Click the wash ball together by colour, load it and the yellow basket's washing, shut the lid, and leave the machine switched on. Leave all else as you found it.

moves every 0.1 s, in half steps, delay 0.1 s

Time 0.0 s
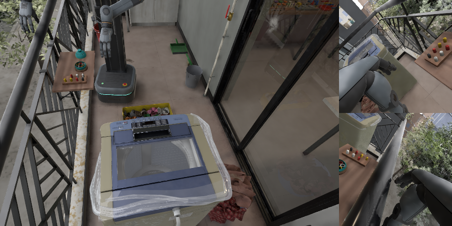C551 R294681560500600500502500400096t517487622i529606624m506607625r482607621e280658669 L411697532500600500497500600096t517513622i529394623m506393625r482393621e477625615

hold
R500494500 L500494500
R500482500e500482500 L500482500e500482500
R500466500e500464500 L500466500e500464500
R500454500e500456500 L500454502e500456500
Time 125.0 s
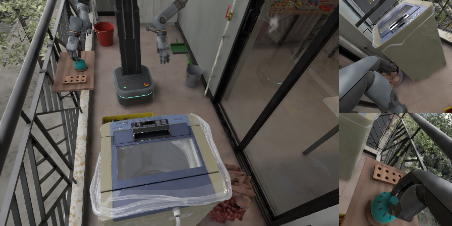C551 R359716535500600499478500402017t516529623i525563625m506562624r486543556e347676648 L500709543500600500471500596096t517513622i529394623m506393625r482393621e542636640

R500444503
R500450500
R500458497
R501474499
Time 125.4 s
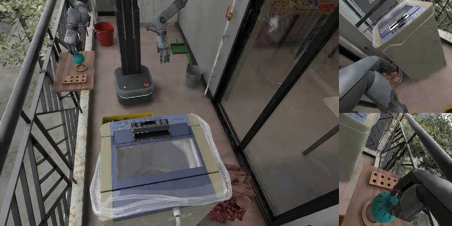C551 R359706536500600499478499402017t516529623i525563625m506562624r486543556e346675646 L501709544500600500471500596096t517513622i529394623m506393625r482393621e542636640

hold
R500498503
hold
hold
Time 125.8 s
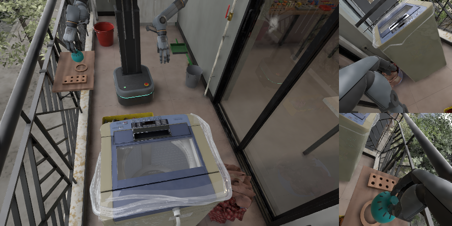C551 R359703536500600499478499402017t516529623i525563625m506562624r486543556e345675646 L501709544500600500471500596096t517513622i529394623m506393625r482393621e542636640

hold
hold
hold
R500474500
R506450503500498500500
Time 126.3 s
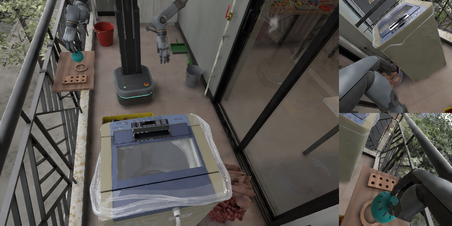C551 R359703536500600499478500402017t516529623i525563625m506562624r486543556e345675645 L501709544500600500471500596096t517513622i529394623m506393625r482393621e542636640

R532444510500494500500
R562452521500490500500e499500487
R582464527501486501500e504502490
R589476528501486501500e513506490
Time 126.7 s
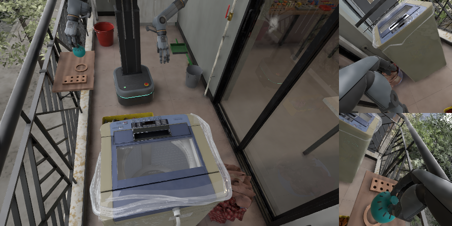C551 R366693538500600499482499402017t516529623i525563625m506562624r486543556e345675643 L500709544500600500471500596096t517513622i529394623m506393625r482393621e542636640

R593480530501486499500e519508490
R593482530501484499500
R591482528500484500500
R589484528500484500500
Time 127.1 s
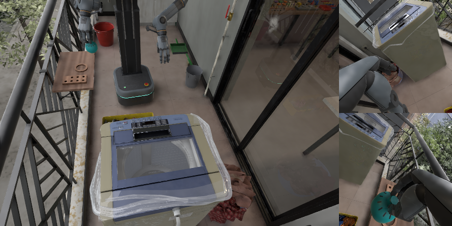C551 R386688544500600500493500400017t516529623i525563625m506562624r486543556e348676641 L501709544500600500471500596096t517513622i529394623m506393625r482393621e542636640

R573486524501488499500
R551490518501492499500
R525494509
R507498502500498500500
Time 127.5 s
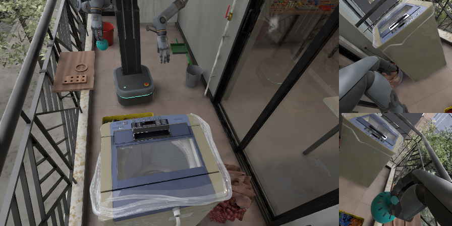C551 R403685549500600500503500400017t516529623i525563625m506562624r486543556e353678637 L501709544500600500471500596096t517513622i529394623m506393625r482393621e542636640

R500500500
hold
hold
hold
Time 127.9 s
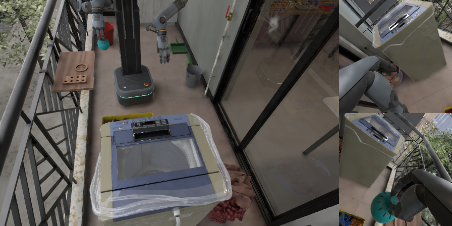C551 R403685549500600500503500400017t516529623i525563625m506562624r486543556e353678637 L501709544500600500471500596096t517513622i529394623m506393625r482393621e542636640

hold
hold
L493502504500502500500
L477508511501506501500e496514504
L453514520501512501500e489530508
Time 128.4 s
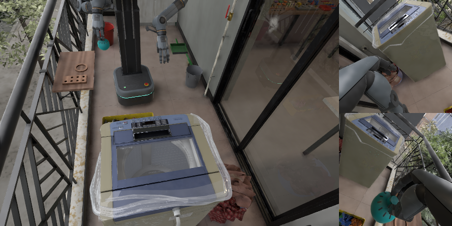C551 R403685549500600500503500400017t516529623i525563625m506562624r486543556e353678637 L499710544500600500472500596096t517513622i529394623m506393625r482393621e542637640

L430518531503518503500e483544514
L413518543501524504500e478558521
L402512548500528506500e473568529
L397504552498528507500e464576538
